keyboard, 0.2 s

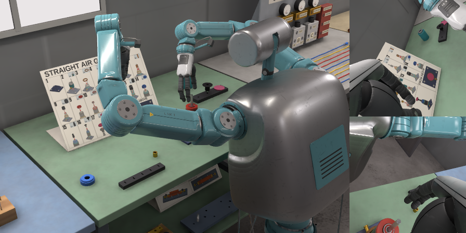R 48 681 1435, 16 99 -2, -33 4 -94, 85, tips 16 -4 125, 24 95 127, 6 95 125. L -174 569 1339, -1 100 0, -8 0 -100, 3, tips 15 -34 124, 16 -60 126, 6 -44 74. Base. Camera 861, -1 48 88, 100 1 0

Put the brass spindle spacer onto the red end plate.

R> a7 r9 w11 i1 e21 j2 x17 thumb 0 7 0 index 0 -4 0 middle 0 -8 0
